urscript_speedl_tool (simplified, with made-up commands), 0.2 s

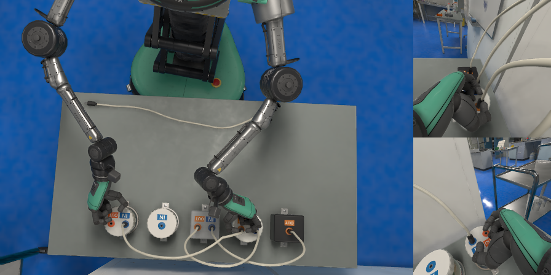R -241 1329 -29, 48 69 -55, -75 -1 -66, 14, tips 17 26 106, 17 68 107, 6 43 75, -10 40 66, -22 39 60. L 126 1332 -76, 1 70 -72, -100 0 -1, 8, tips 19 -31 106, 18 -64 108, 6 -44 69, -10 -41 61, -21 -39 55. Base. Camera 1474, 2 99 15, 100 -2 0

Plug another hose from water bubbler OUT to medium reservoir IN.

right: speedl(in_tool([0.000, 0.000, 0.000, 0.00, 0.00, 0.00]), a=5)
right: rq_move(217)
right: set_thumb([0.000, 0.000, 0.000])
right: set_index([0.000, 0.000, 0.000])
right: set_middle([0.000, 0.000, 0.000])
right: set_ring([0.000, 0.000, 0.000])
right: set_little([0.000, 0.000, 0.000])
left: speedl(in_tool([-0.002, 0.001, 0.003, 0.00, 0.00, 0.00]), a=5)
left: rq_move(233)
left: set_thumb([-0.005, 0.001, -0.001])
left: set_index([0.000, 0.000, 0.000])
left: set_middle([0.000, 0.001, 0.012])
left: set_ring([0.000, 0.001, 0.009])
left: set_little([-0.003, -0.001, 0.005])
set_base([0.000, 0.000, 0.00])
